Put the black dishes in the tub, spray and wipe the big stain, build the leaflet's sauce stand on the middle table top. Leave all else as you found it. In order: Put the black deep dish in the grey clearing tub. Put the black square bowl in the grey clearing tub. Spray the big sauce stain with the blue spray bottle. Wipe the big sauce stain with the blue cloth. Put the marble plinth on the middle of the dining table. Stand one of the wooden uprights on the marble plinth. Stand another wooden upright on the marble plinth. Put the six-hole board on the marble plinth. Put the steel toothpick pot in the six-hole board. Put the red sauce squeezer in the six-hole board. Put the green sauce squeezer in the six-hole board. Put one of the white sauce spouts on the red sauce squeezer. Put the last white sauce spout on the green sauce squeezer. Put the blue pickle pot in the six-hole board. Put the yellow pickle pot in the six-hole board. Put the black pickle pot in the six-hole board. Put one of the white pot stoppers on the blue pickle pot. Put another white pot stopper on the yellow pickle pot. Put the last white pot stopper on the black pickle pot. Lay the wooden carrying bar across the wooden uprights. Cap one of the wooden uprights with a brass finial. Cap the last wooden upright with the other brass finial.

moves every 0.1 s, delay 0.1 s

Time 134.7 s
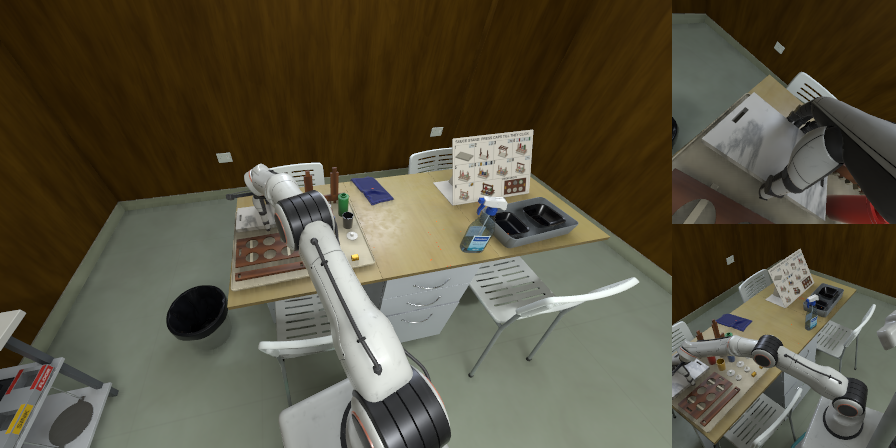C544 R431687462502600498472503596135t524499679i530656673m506654674r482652672l460648645e492589346 E476543

hold
hold
hold
R501494500
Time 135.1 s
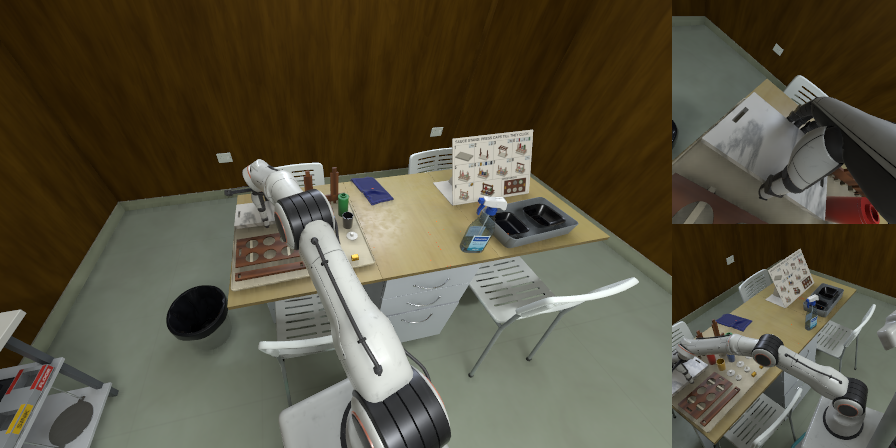C544 R431684462502600498472502596135t524499679i529656673m505654674r482652672l460648645e492588346 E476543

hold
R501493501
hold
hold
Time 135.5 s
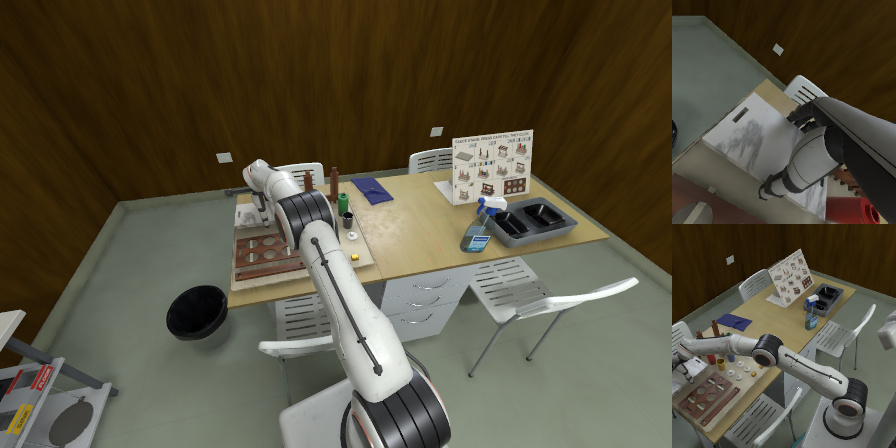C544 R431684462502600498472502596135t524499679i529656673m505654674r482652672l460648645e492588346 E476543

hold
R504489487
R507485473
R508482465
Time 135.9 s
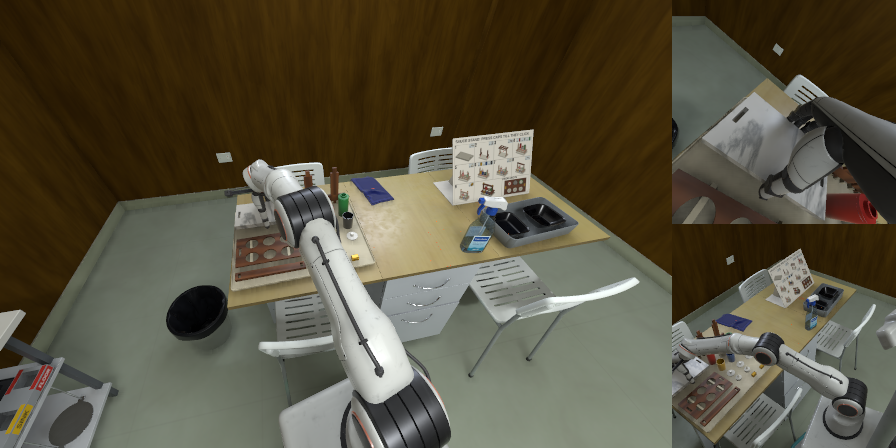C544 R432683459502600499472502596135t524499679i529656673m505654674r482652672l460648645e492586345 E476543

R508482464
R509483463500500500500
R509483462
R510483463
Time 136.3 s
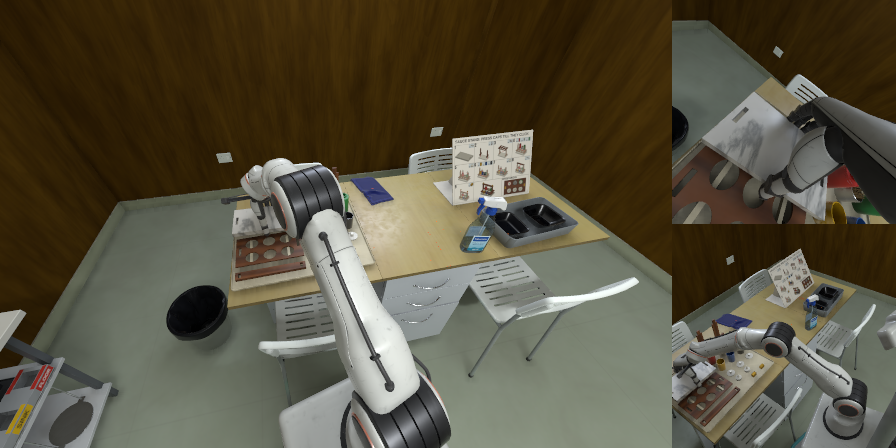C544 R435678444501600500472500596135t524499679i529656673m505654674r482652672l460648645e496568335 E476543

R511483464
R515483466
R520484467
R527486472
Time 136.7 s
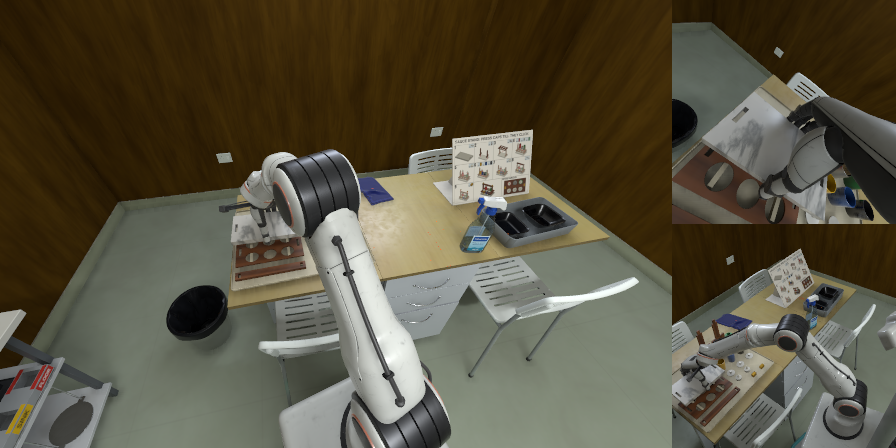C544 R441673429501600500472500596135t524499679i529656673m505654674r482652672l460648645e500556324 E476543

R534488479499499499500
R540490488
R543492496499499500500
R544494502
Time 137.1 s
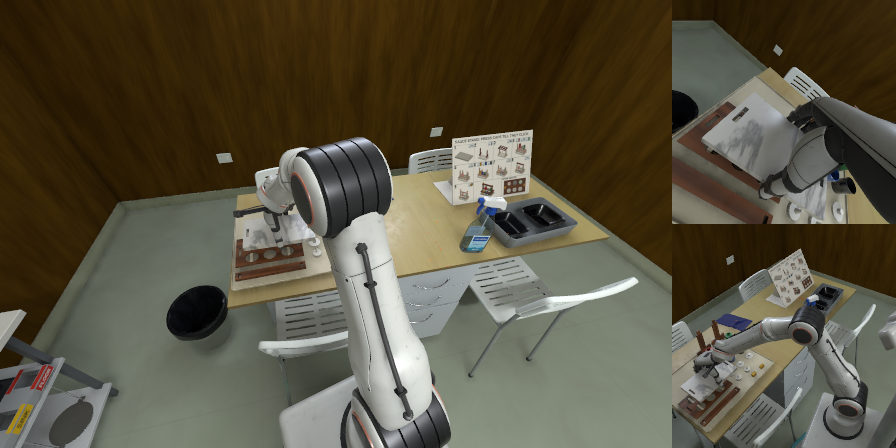C544 R456670421502600500471500596135t524499679i529656673m505654674r482652672l460648645e508547316 E476543

R543494505
R543494506500499500500
R543494507
R544495506500499499500
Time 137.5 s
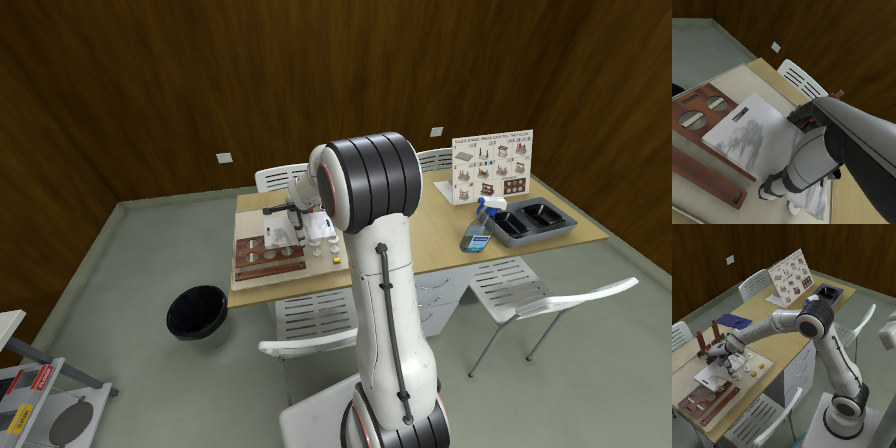C544 R474670424501600499469501595135t524499679i529656673m505654674r482652672l460648645e516545315 E476543

R542495506500499499500
R543494506
R543494506500499500500
R543494506
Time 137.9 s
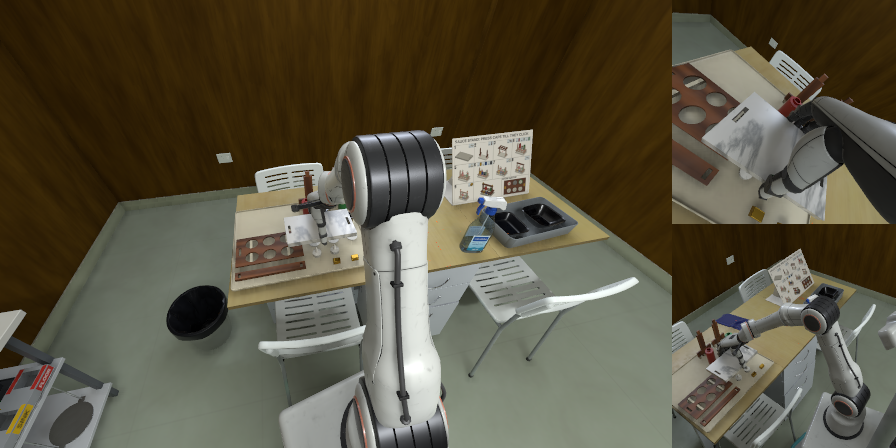C544 R493670427502600499468502595135t524499679i529656673m505654674r482652672l460648645e522544315 E476543

R543494506501499499500
R543495506501499499500
R542495506501499500500t499560496
R542495506501499500500
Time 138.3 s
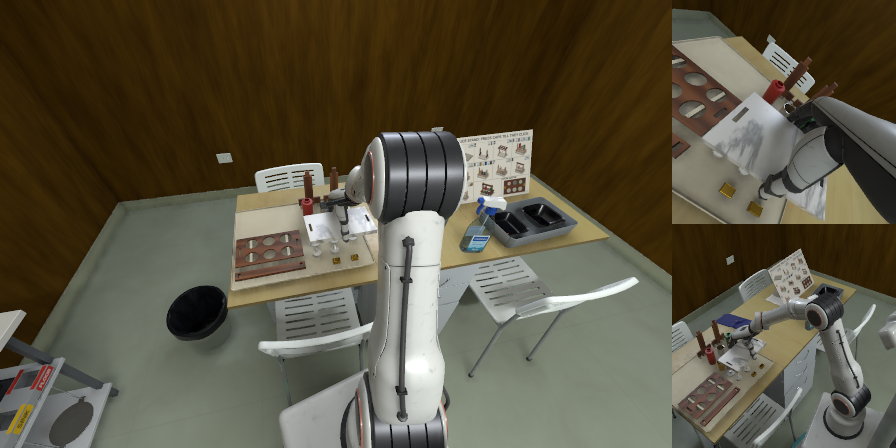C544 R512670430502600499466502594135t524499679i529656673m505654674r482652672l460648645e528545317 E476543

R542494506501499499500
R543494505
R542494506501499500500
R541495505
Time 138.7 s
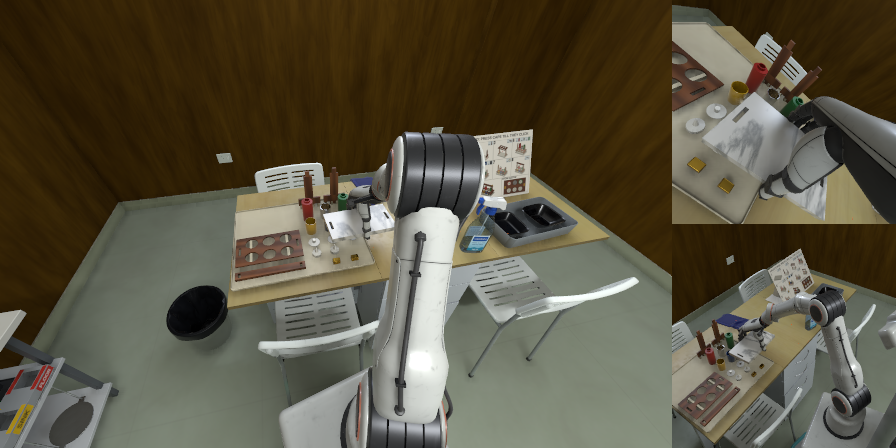C544 R531670433502600499465502594135t524499679i529656673m505654674r482652672l460648645e535546319 E476543

R541495506
R542494506501499499500
R542494506
R541495506501499500500
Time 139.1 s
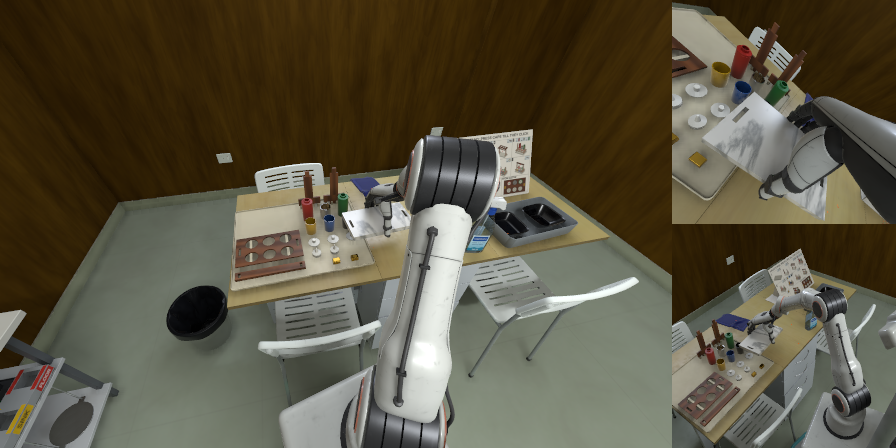C544 R549670436502600499463502593135t523499679i529656673m505654674r482652672l460648645e542549323 E476543

R539498505500499500500
R536505505500499499500
R530512505501498499500
R523518504501498500500
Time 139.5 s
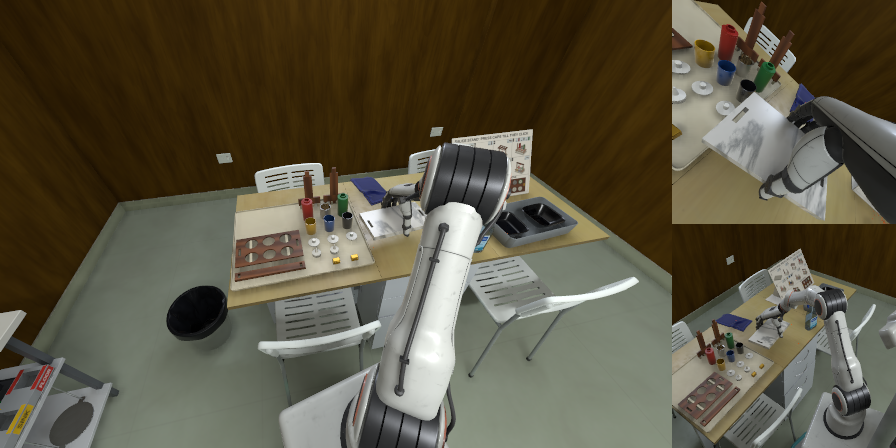C544 R566673439502600498461502592135t523499679i529656673m505654674r482652672l460648645e550555328 E476543

R519521503501498500500
R515521502
R511520501502499500500
R506518500
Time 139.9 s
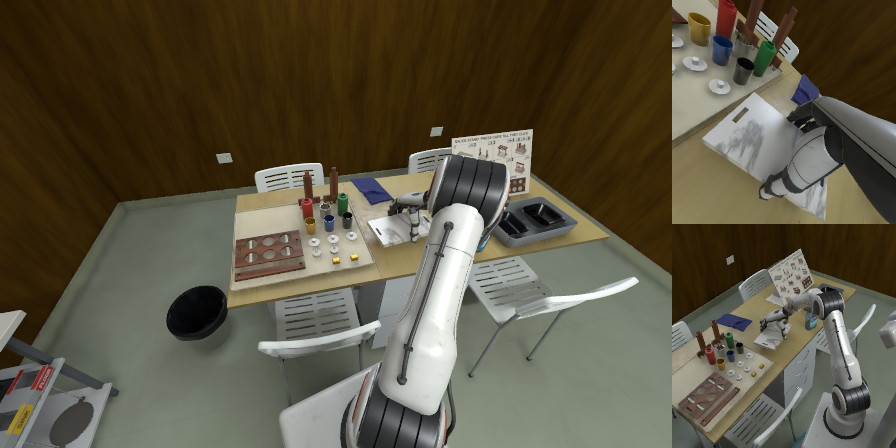C544 R574685441502600498458502591135t523499679i529656673m505654674r482652672l460648645e556563334 E476543

R501514499
R499509499
R499504499
R499499499
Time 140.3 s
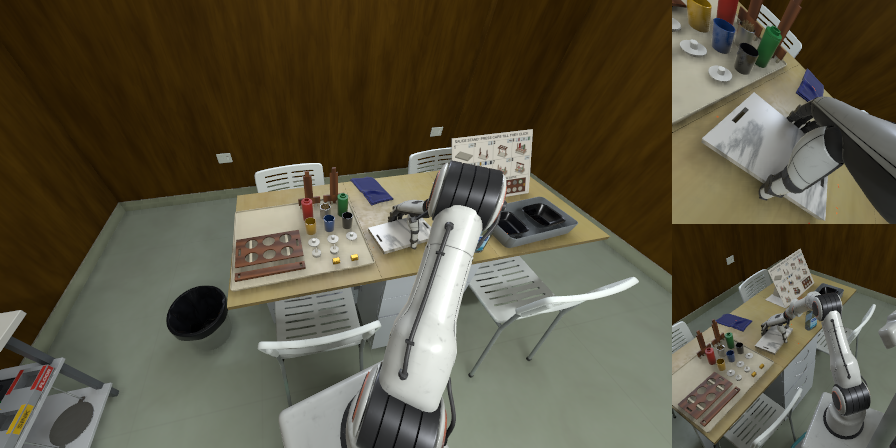C544 R575693441502600499458502591135t523499678i529656673m505654674r482652672l460648645e559567337 E476543

R499497499r501489502
hold
hold
R499501499499499500500t499530502i500483505m500492501r500495501
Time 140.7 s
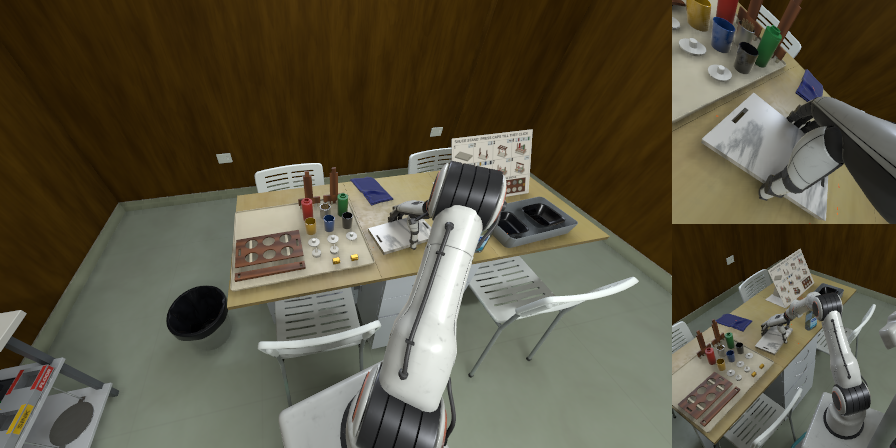C544 R575694442502600500458500591135t523499678i529656673m505654674r482652672l460648645e559568338 E476543

Rt499500500i500499500m500500501r500500501
Rt500499500i500501499m500501499r500501500l500501499
Ri500502499m500502499r500502499l500502499
Rt500499500i500502499m500502498r500503498l500504498
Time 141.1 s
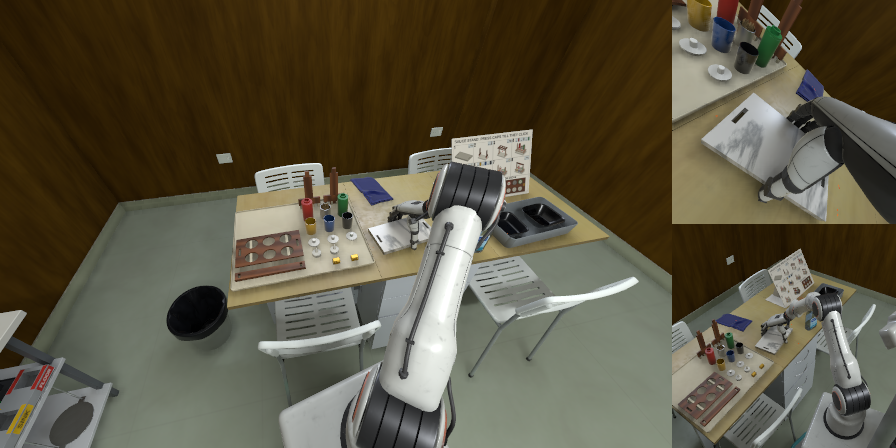C544 R575694442502600500457501590137t524495678i529657672m505655674r482653672l460647646e559568338 E476543

Ri500503498m500503498r500503498l499506496
Rt499488496i500504497m500505497r500503498l500505496
Rt499485494i500502498m500503498l500503498
Ri500499500m500501500r500500499
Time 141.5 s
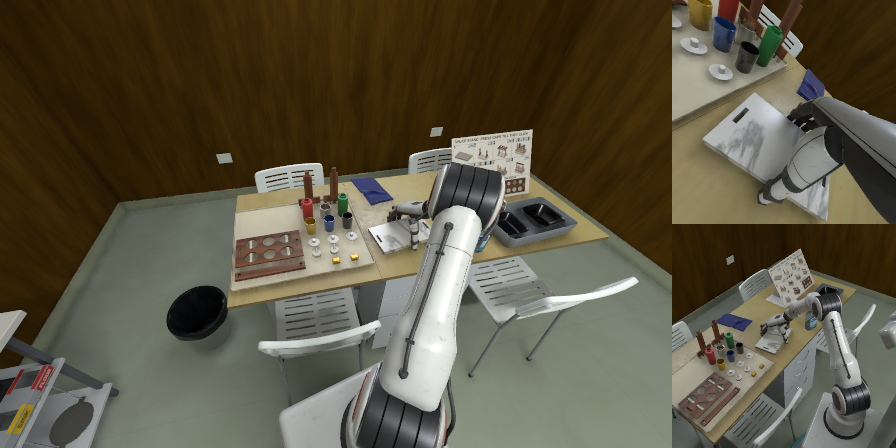C544 R575694442502600499457501590137t523489676i529661669m505659671r482657669l460653642e559568338 E476543

Rt499492497i500497502m500498502
R500496499i500496503m500497503
R499492501i500496503m500496503
R499485501
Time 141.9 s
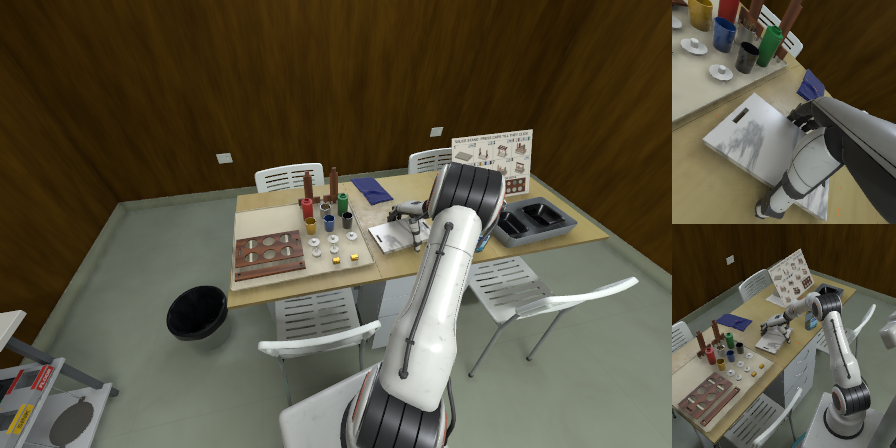C544 R575694442502600499457501590137t522478672i529658671m505658673r482656669l460654642e559568338 E476543

R499477500
R500474499
R500478499
R500486499
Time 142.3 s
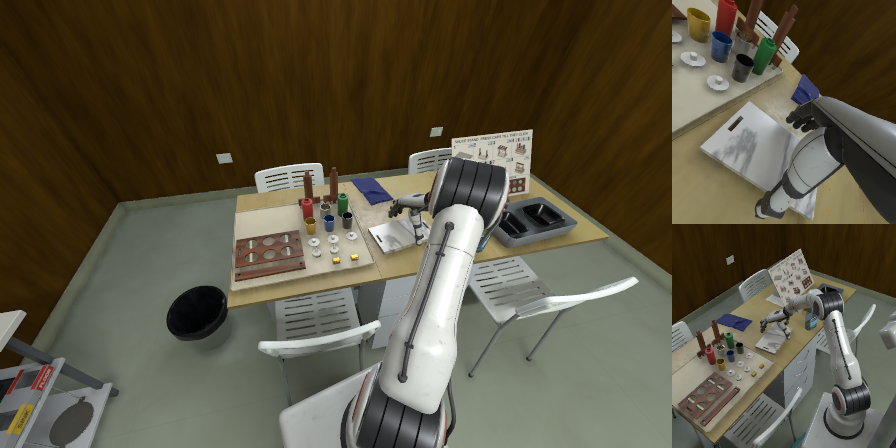C544 R575685442502600500457501590137t522478672i529656673m505656674r482656669l460654642e558565336 E476543

hold
R499498499
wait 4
R499499498
hold
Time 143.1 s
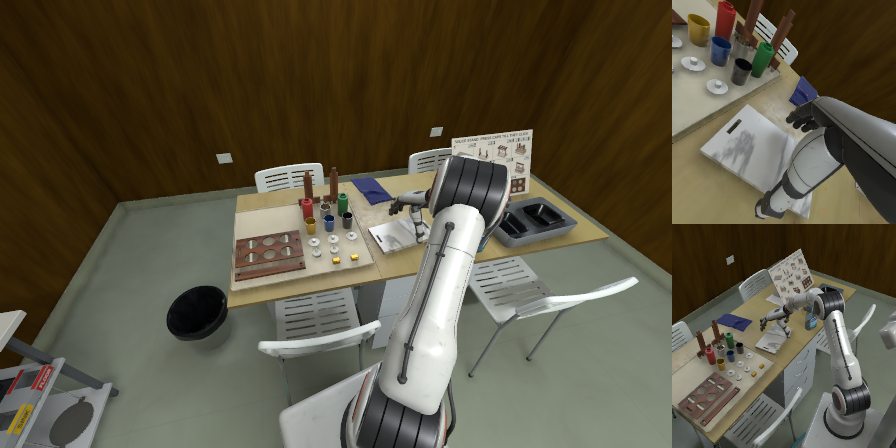C544 R575682442502600499457501590137t522478672i529656673m505656674r482656669l460654642e557563335 E476543

R499498498
hold
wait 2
Ri501499501m501500500r500498501
Rt500502501i502497502m502498501r500469503l501488506
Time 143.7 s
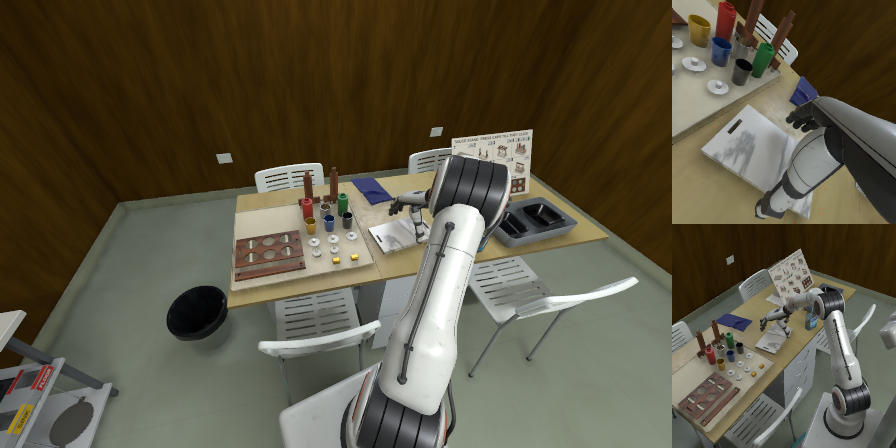C544 R575682442502600499457501590137t522478672i529656673m505656674r482656669l460654642e557563335 E476543

Rt500504502i503494503m503496502r501424484l504447511
Rt500506503i503494503m503494503r504408441l509410483
Rr503438428l509419441
Rr502478450l504457439
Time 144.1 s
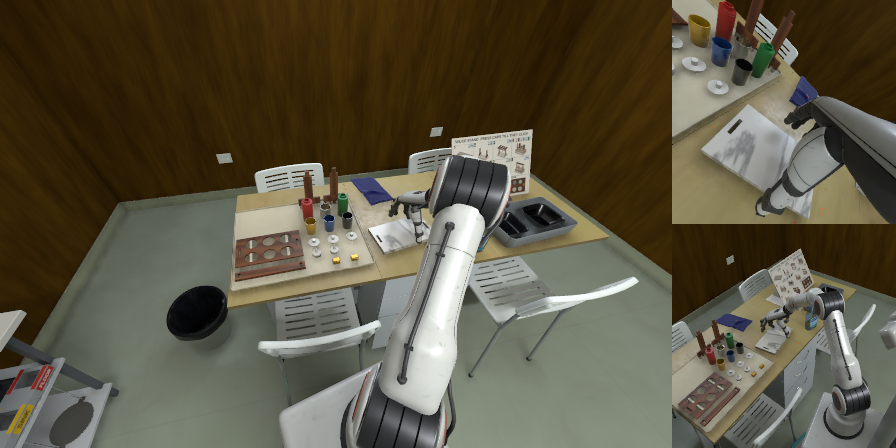C544 R575682442502600499457501590137t522481674i532651676m508652676r483578650l466597651e557563335 E476543

R499499499r501498483l503493464
Rr501500497
Rr501500497l501500497
Rr500500497l501500497
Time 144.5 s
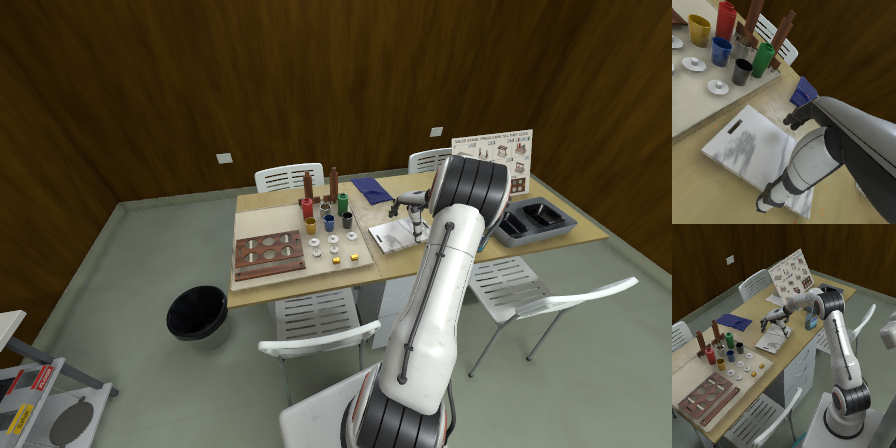C544 R575682442502600499457501590137t522484675i533649677m509649678r486557599l470554589e557563335 E476543

Rr500500497
Rr500500497l500500498
Rt499506501i500495501m500497500r500501497l500501498
R497497503501501500500t499512501i500489501m500492500l500501498
R493495508501502501500t500516501i500485501m500487500
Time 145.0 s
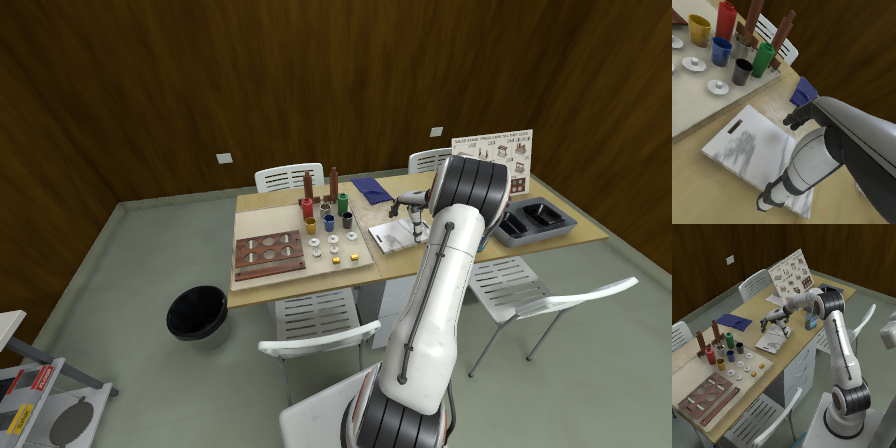C544 R574682442502600499457501590137t521488676i533645678m509648678r486557595l470555585e557563335 E476543

R488491513502503501500t500513500i501488500m500487500
R485489516503503501500t500512500i501488500m500487500
R482486518503503501500t500513500i500488500m500487500
R481484518503503501500t500515500i500488500m500488500
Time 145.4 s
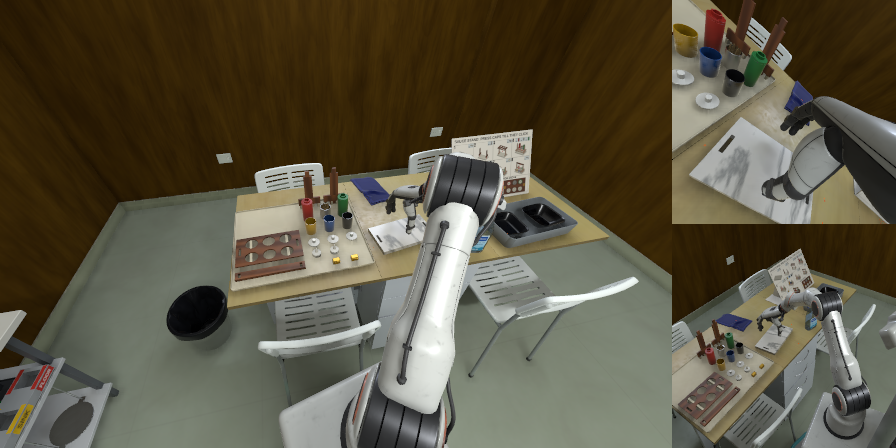C544 R569679449500600502461498592103t521506676i534628678m509631678r486557594l470555585e555563336 E476543

R481482518503502500500t500513500i500488500m500488500
R481480517503502501500t500510500i500488500m500488500
R480480516503502501500t500509500i500488500m500488500
R481481516502502501500t500509500i500488500m500488500
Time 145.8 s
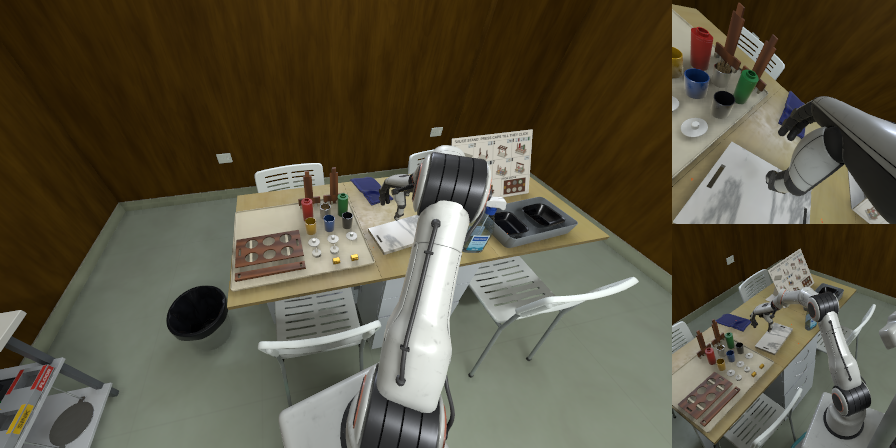C544 R560671457499600506465494593071t521521677i534612678m509615678r486557594l470555585e551563336 E476543

R480481516502502501500t500509500i500488500m500488500
R480481515502502500500t500509500i500489500m500489500
R479480515502502500500t500509500i500495500m500490500
R479481515502502501500t500502500i500497500m500496500
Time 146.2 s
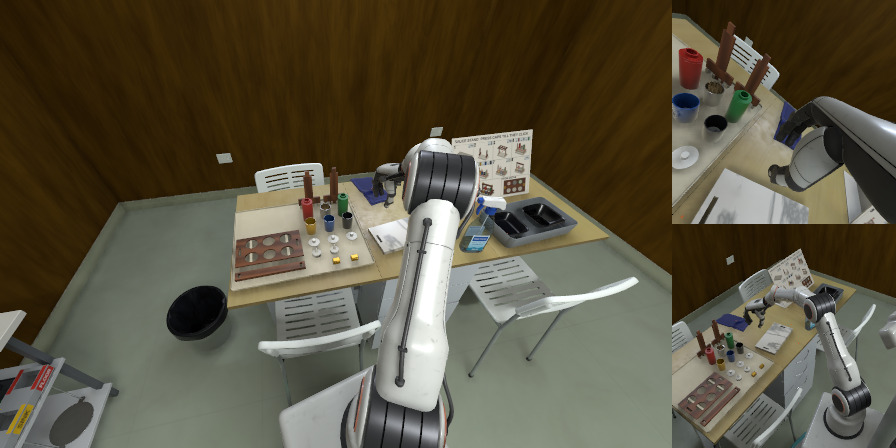C544 R552663465498600508468492594046t521532677i534598678m509600678r486557594l470555585e546562337 E476543

R479482515502501501500t500503500m500497500
R478482515502501500500t501507498i499494499m500497499r500500499l500500499
R477482515502501500500t500501500i500499500m500499500r499500500l501500500
R478483515502502501500t500505499i500497499m500498499r500500499l500500499
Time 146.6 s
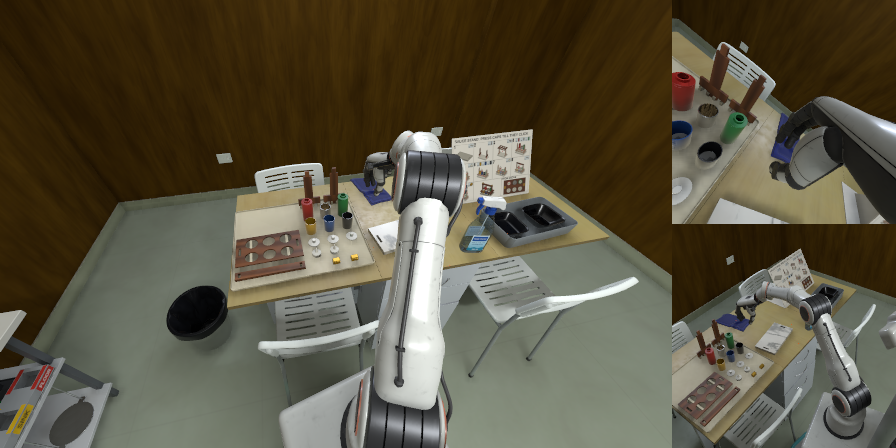C544 R542656472498599510470490595035t522539676i533594678m509595677r486557594l470555584e542562339 E476543

R477483515502502501500t501517496i499492498m500492498r500500497l500500497
R477484514t500499501i500502501m500501501r500500501l500500501
R475485514502501500500i500504501r500500501l500500501
R475487515502502501500
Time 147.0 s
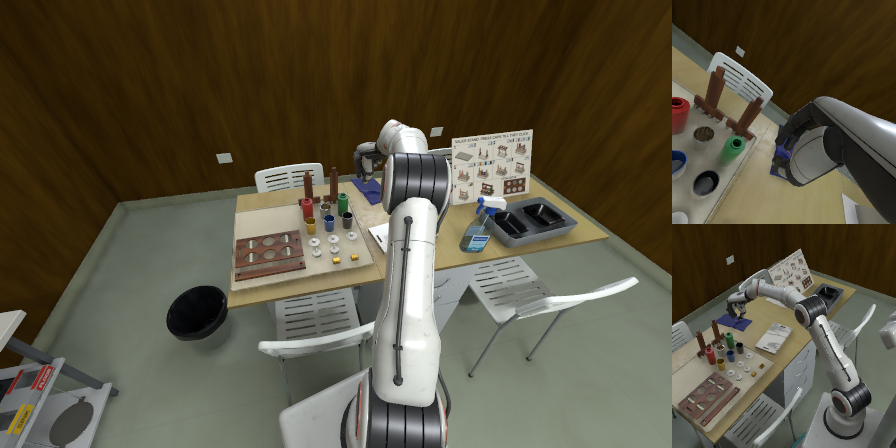C544 R532649479497599512472488595026t522545675i533592678m509592677r486557593l470555584e538564341 E476543

R475487515
R475488514502501500500
R474491514502501500500
R472492514502501501500
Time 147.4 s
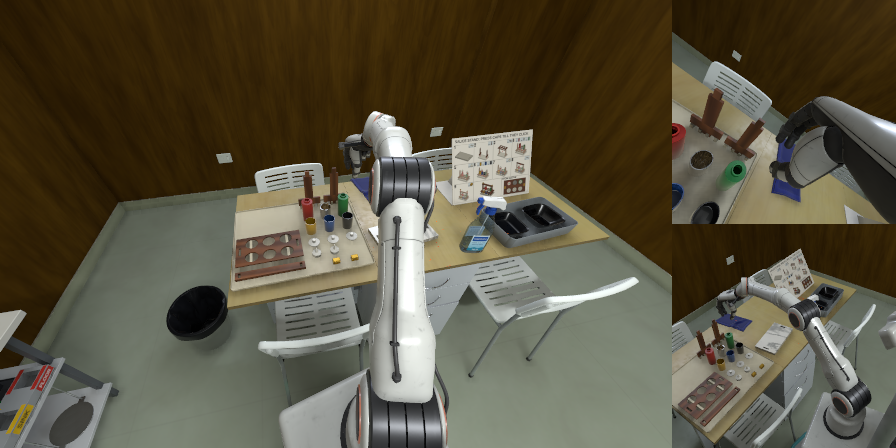C544 R521644486497599514474486596037t522537677i533595678m509596678r486557594l469555584e534568344 E476543

R473494514502502501500
R473496513
R477498511502501500500
R481499509502501500500
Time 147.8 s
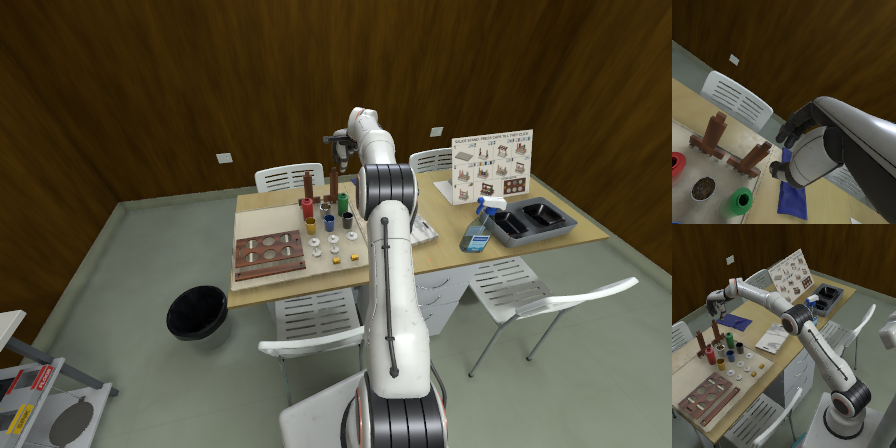C544 R509642492496599515476484596037t522537677i533595678m509596678r486557594l469555584e529573348 E476543

R486498506
R489499504501501501500
R495499502
hold
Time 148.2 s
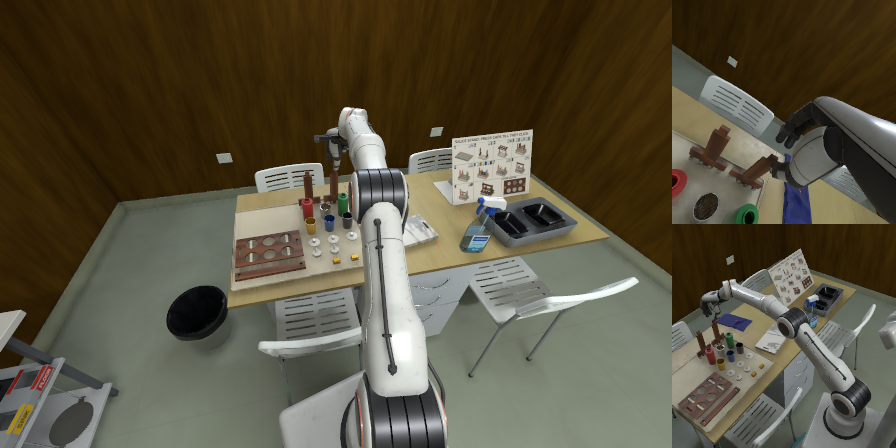C544 R503642495496599516478483596037t522537677i533595678m509596678r486557594l469555584e526577350 E476543

hold
hold
hold
hold
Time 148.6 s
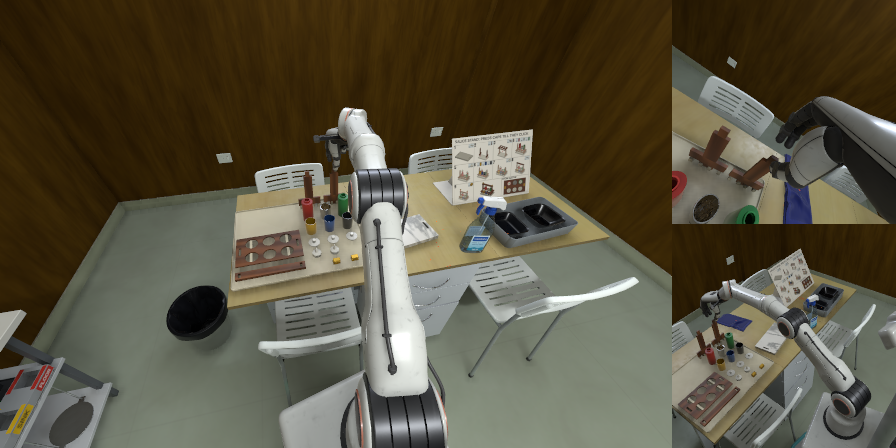C544 R503643495495598517478483596037t522537677i533595678m509596678r486557594l469555584e525577351 E476543

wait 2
R501512498t500507500i500496500m500495500
R501526498i500495500
R501533499t500507500m500494500
R500531499t500505500i500495500m500494500
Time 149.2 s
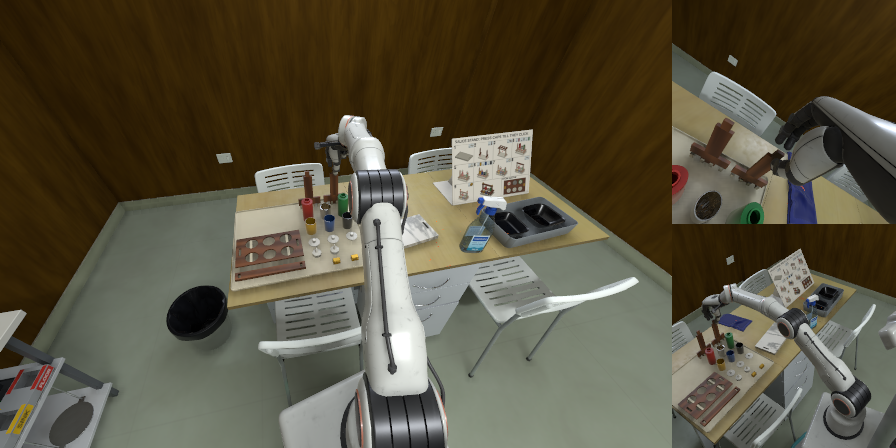C544 R503650495496599517478483596027t522543677i533591678m509591678r486557594l469555584e525578351 E476543

R500526498t500505500i500495500m500494500
R500521498t500505500i500495500m500494500
R501511499t500505500i500495500m500494500
R501503499t499505500i500495500m500494500
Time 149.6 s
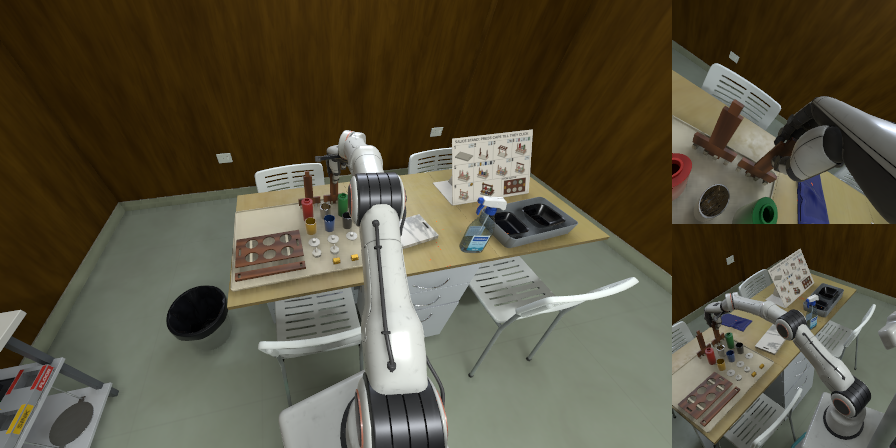C544 R503661495495599517478483596015t522549677i533586678m509584678r486557594l469555584e525581352 E476543

Rt499505500i500495500m500494500
Rt500506500i500495500m500494500
Rt500501499i500495500m500499499
Ri500494500
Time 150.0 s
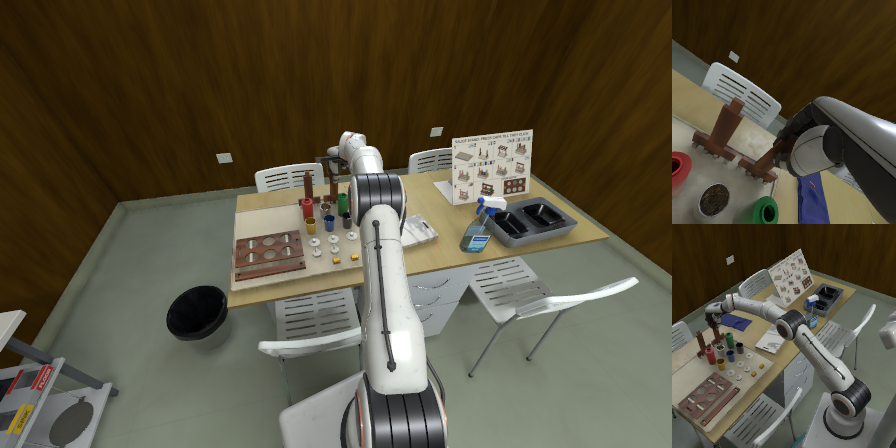C544 R504661495495598517478483596006t521553678i534580678m509579679r486557594l469555584e526581353 E476543

Rt501514496i499495498m499493497r500500498l501500499
Rt503526491i498491496m499487495r500500496l501501496
Rt504535486i497488493m499483492r500500496
R500496499t504533487i497486494r500500496l501501496
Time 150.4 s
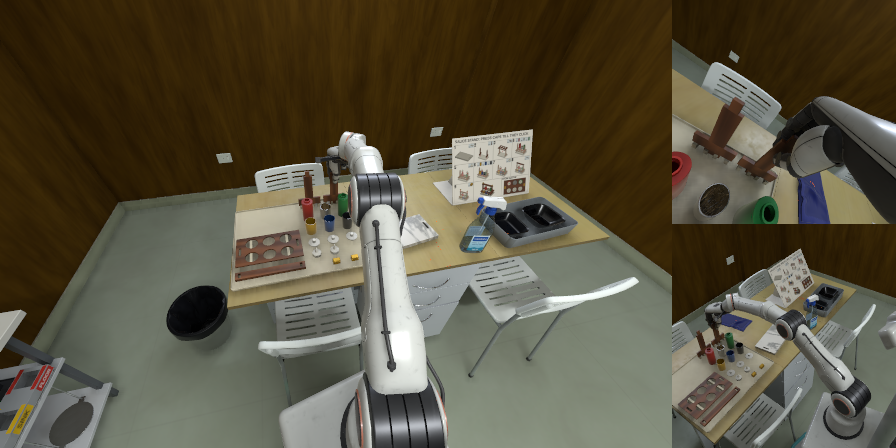C544 R504662495496598517478483596003t521554677i534578678m509578678r486557591l470556582e525581353 E476543

R500485499t503532487r500500496l501501497
R502473498500501500500r500500496l501501497
R515469497500505501500i497485494r500501496l500501497
R530473496498510503500r500501496l500501497
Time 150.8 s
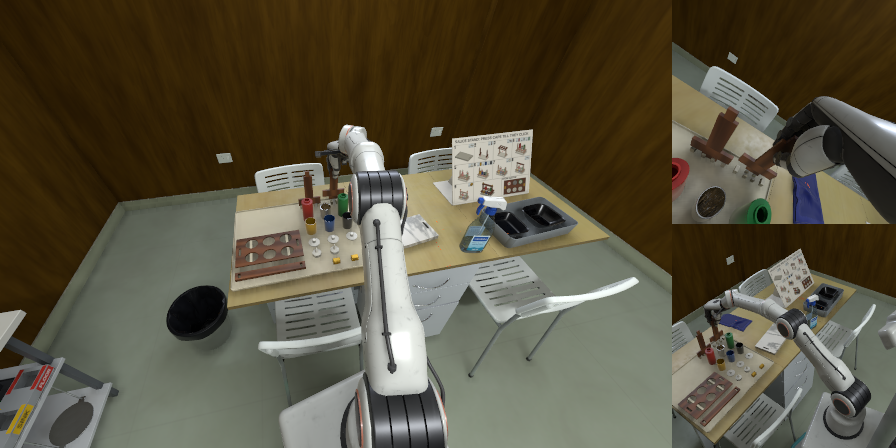C544 R505654495495598517479483596002t522555677i534579678m510578678r486557586l470557578e526579352 E476543

R542481494497514504500
R547488492496517504500r499501496l500501497
R550493490496518504500
R548494489496517504500
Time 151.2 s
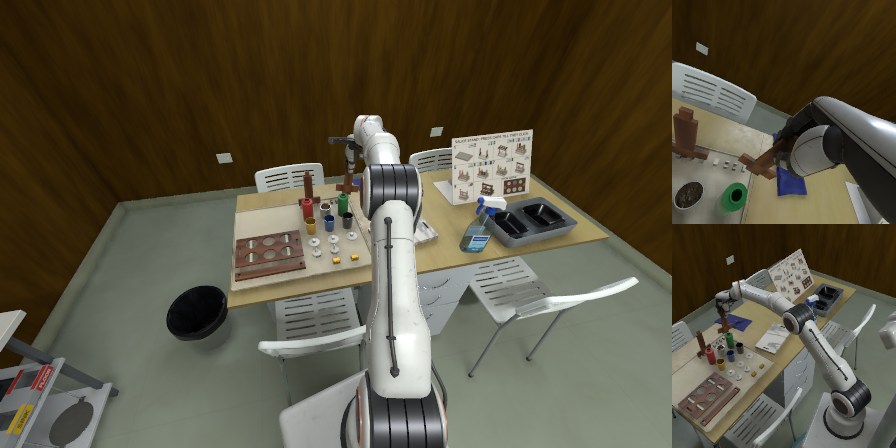C544 R523647492493599514503486599002t522555677i534579678m510578678r486558582l469559574e531574348 E476543

R549495487496517503500r500502498l500501499
R549496485496518503500
R547497484496518503500
R547498483496517503500
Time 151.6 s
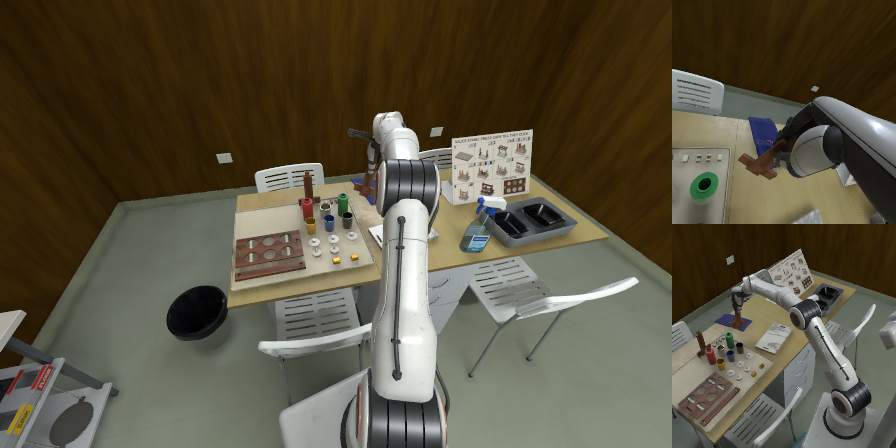C544 R545646487489599511530493595002t522555677i534579678m510578678r486560580l469560573e536569345 E476543

R547499482496517503500
R546500481496517504500
R546501480496517504500
R546501479495517503500
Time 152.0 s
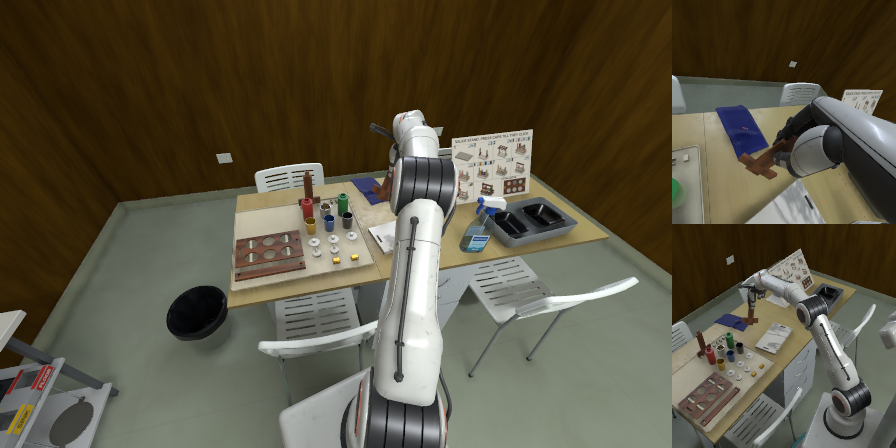C544 R565646479484598509554501584002t522555677i534579678m510578678r486560580l469560573e542567342 E476543

R544501478495517503500
R544502477496518503500
R543503477496518504500
R542503476495517504500
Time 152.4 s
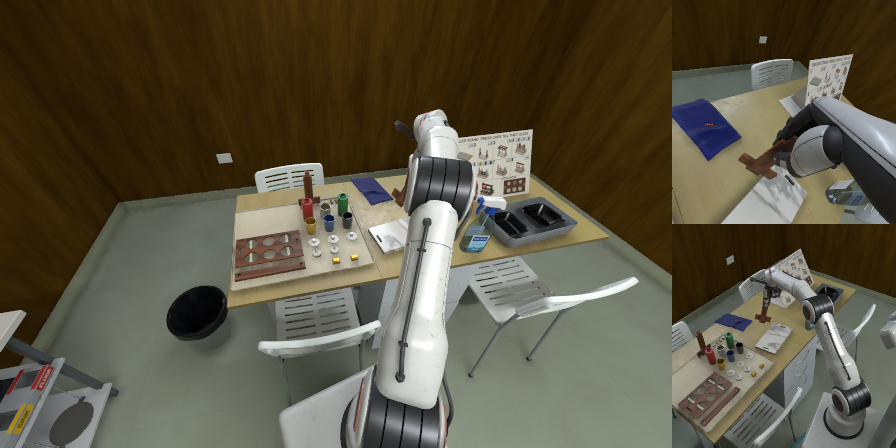C544 R585647470480598508574509567002t522555677i534579678m510578678r486560580l469560573e548566340 E476543

R542503475495517504500
R539503475496517503500
R536505476496516503500
R531508479496514503500
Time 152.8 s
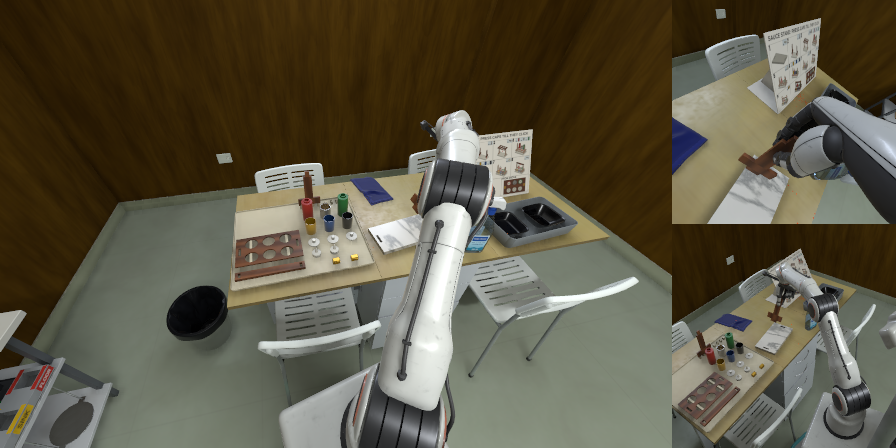C544 R603648460476597508588518544002t522555677i534579678m510578678r486560580l469560573e554567339 E476543

R518514487497508502500
R505518494
R499512499
R499503499500500499500
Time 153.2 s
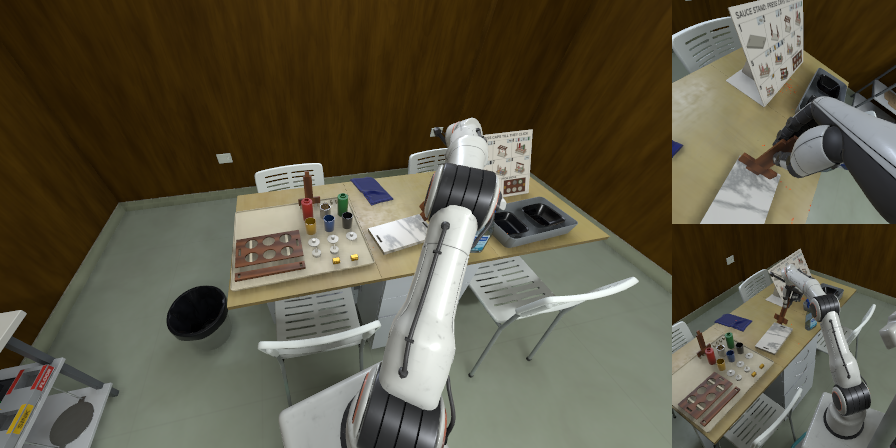C544 R610655455474596508591522535002t522555677i534579678m510578678r486560580l469560573e558569340 E476543

hold
hold
hold
hold
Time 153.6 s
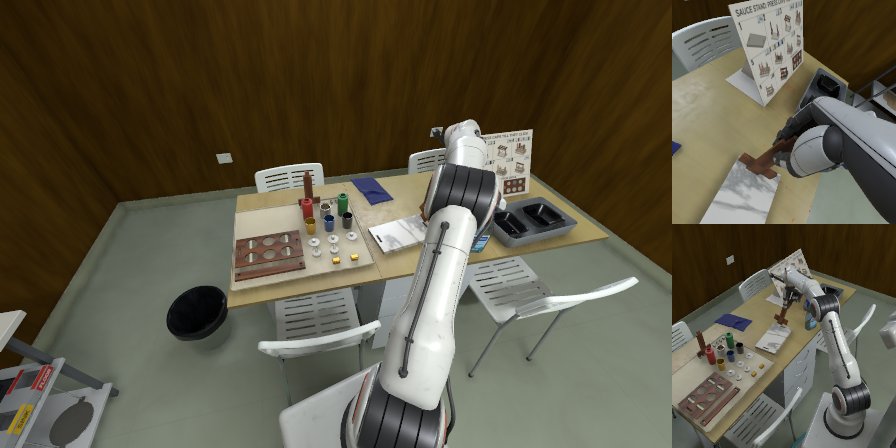C544 R610655455475596508591521535002t522555677i534579678m510578678r486560580l469560573e558570340 E476543

R498498499
hold
hold
hold
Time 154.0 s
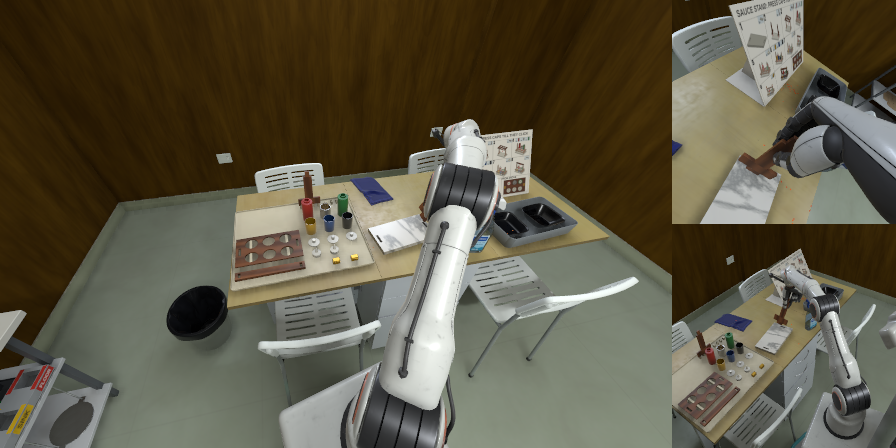C544 R609655455475596508591521535002t522555677i534579678m510578678r486560580l469560573e557569340 E476543

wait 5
R500503498499497499500
R501506497498494497500
R501507497498495497500
R501504497498496498500
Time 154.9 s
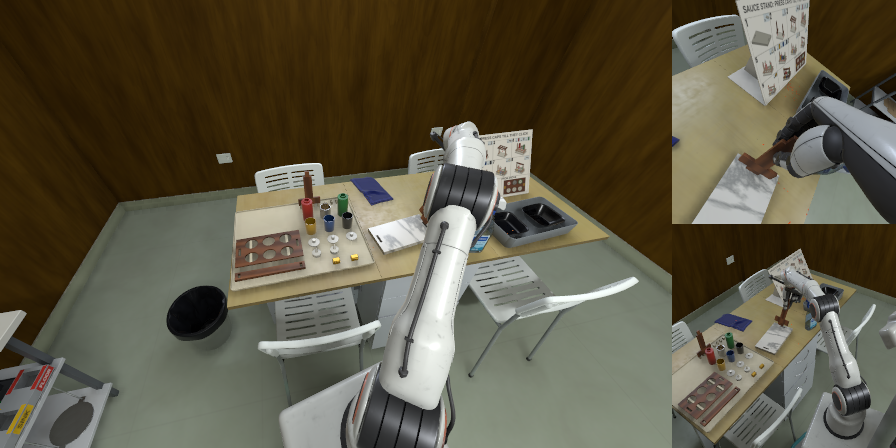C544 R610657455477597504590520539002t522555677i534579678m510578678r486560580l469560573e558570340 E476543

R502503498
R504503498
R504503498
R503502498
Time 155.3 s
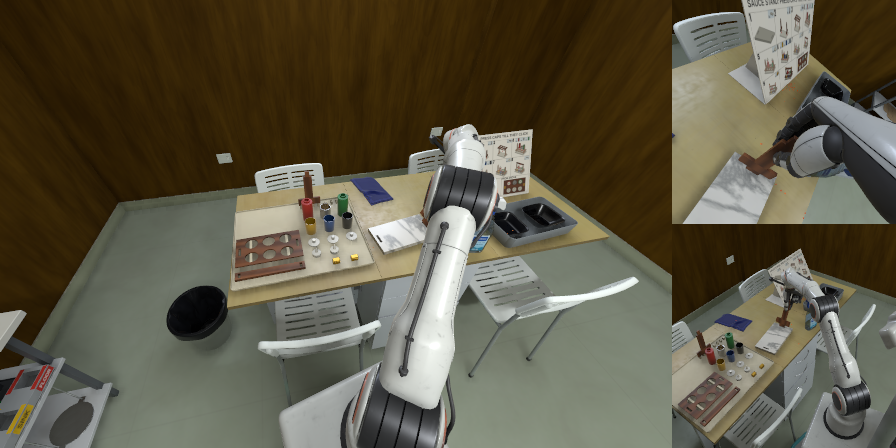C544 R611659454478598502589519541002t522555677i534579678m510578678r486560580l469560573e558571341 E476543

R501501498501500499500
R499500496501500497500
R492499494502501493500
R485498494502502488500
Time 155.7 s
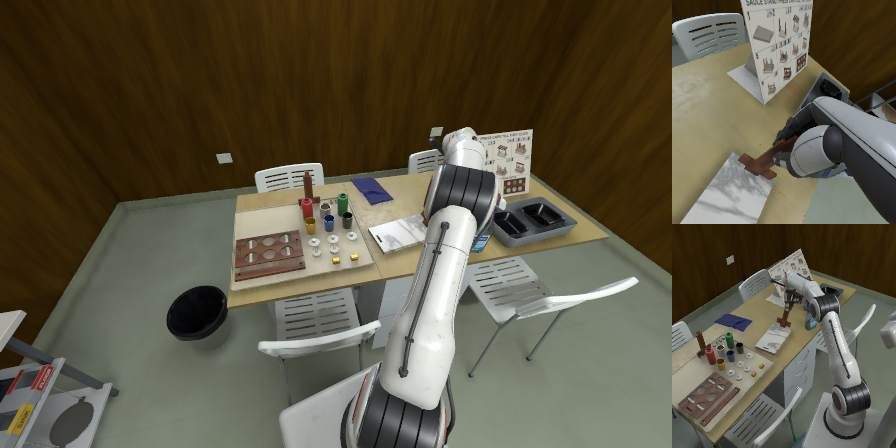C544 R612661454481598503590516541002t522555677i534579678m510578678r486560580l469560573e558570340 E476543

R477499497501501484500
R475501500499501483500
R477503502498501485500
R482504503498500488500
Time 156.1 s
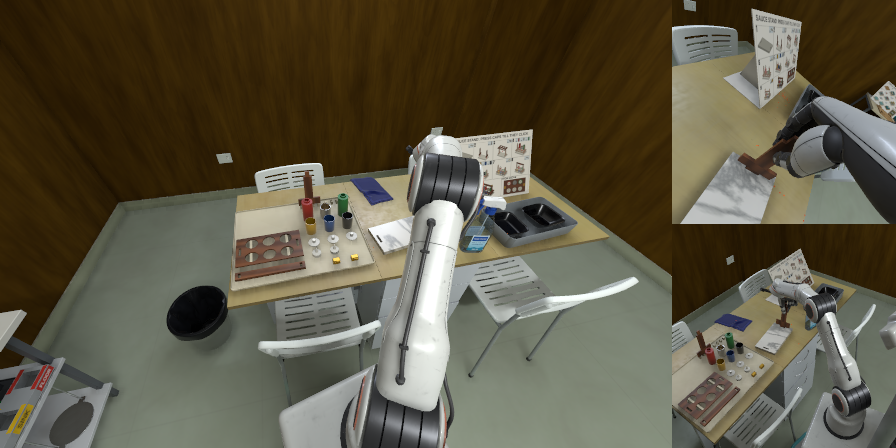C544 R604661453503600505592495539002t522555677i534579678m510578678r486560580l469560573e549564338 E476543

R490504502498500493500
R496505500
hold
hold
